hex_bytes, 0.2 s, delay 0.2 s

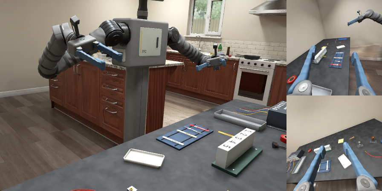R -106 91 752, 79 28 -54, -61 27 -75, 64. L 364 141 1185, -46 7 -88, -83 32 46, 124. Camera 421, 1 26 96, 100 -5 0

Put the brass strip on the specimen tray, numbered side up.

7416E1A1789E7A68809FC800800800800800800000
